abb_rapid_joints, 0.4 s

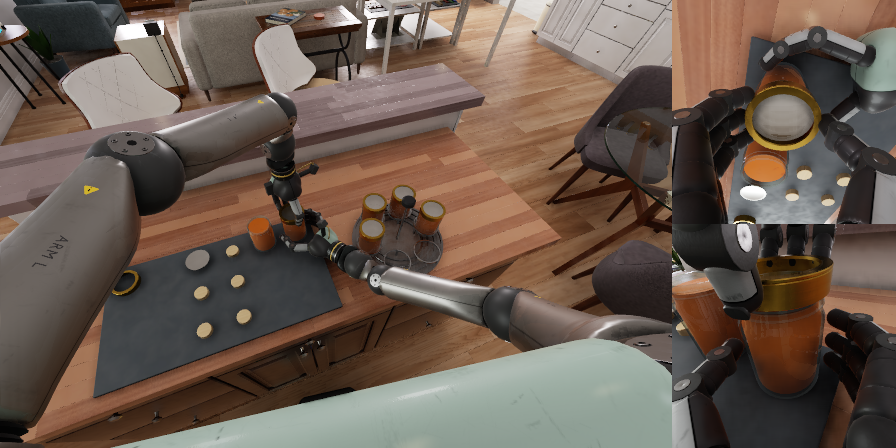R joints 26 25 -70 73 19 8 131, 636 8 52, 75 64 -13, 65 -76 0, 78, tips 0 -49 145, 23 47 147, 0 47 147, -23 47 147. L joints 87 -6 -111 41 -74 13 159, 642 12 124, -1 0 -100, -94 -34 1, 66, tips 0 42 145, 23 -35 146, 0 -42 147, -23 -35 146. Torso joints 931. Base. Camera 129 -16 739, 58 -11 -81, -19 -98 0
T_ROB_R: MoveAbsJ [26.1,25.3,-69.7,73.3,18.5,8.3,131.3], vmax, fine, tool0;
T_ROB_R: g_MoveTo 78.4;
T_ROB_R: Set_thumb [0.0,-49.0,144.8];
T_ROB_R: Set_index [23.0,47.2,146.6];
T_ROB_R: Set_middle [0.0,47.1,146.5];
T_ROB_R: Set_ring [-23.0,47.2,146.6];
T_ROB_L: MoveAbsJ [86.7,-5.7,-111.0,40.7,-73.7,13.5,159.0], vmax, fine, tool0;
T_ROB_L: g_MoveTo 65.6;
T_ROB_L: Set_thumb [0.0,41.5,144.9];
T_ROB_L: Set_index [23.0,-35.0,146.2];
T_ROB_L: Set_middle [0.0,-41.8,146.5];
T_ROB_L: Set_ring [-23.0,-35.3,146.2];
Set_torso [931.0];
Set_base [0.0,0.0,0.0];

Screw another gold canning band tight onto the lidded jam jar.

T_ROB_R: MoveAbsJ [26.1,25.3,-69.7,73.2,18.5,8.3,131.3], vmax, fine, tool0;
T_ROB_R: g_MoveTo 64.1;
T_ROB_R: Set_thumb [0.0,-39.9,144.8];
T_ROB_R: Set_index [23.0,38.5,146.6];
T_ROB_R: Set_middle [0.0,38.4,146.5];
T_ROB_R: Set_ring [-23.0,38.4,146.6];
T_ROB_L: MoveAbsJ [86.5,-6.2,-112.2,40.1,-72.9,14.4,154.9], vmax, fine, tool0;
T_ROB_L: g_MoveTo 50.8;
T_ROB_L: Set_thumb [0.0,12.0,137.9];
T_ROB_L: Set_index [23.0,-21.0,143.2];
T_ROB_L: Set_middle [0.0,-19.8,143.5];
T_ROB_L: Set_ring [-23.0,-19.8,143.2];
Set_base [0.1,0.1,0.0];
